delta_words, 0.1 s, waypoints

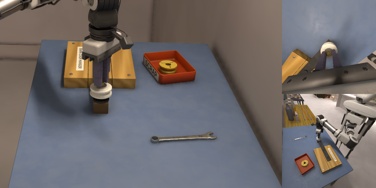R -65 585 1088, 0 100 -1, -49 0 -87, 20. Base. Camera 679, 3 50 87, 100 -7 0

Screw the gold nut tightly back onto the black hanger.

R right 0 ccw 24 B500500500
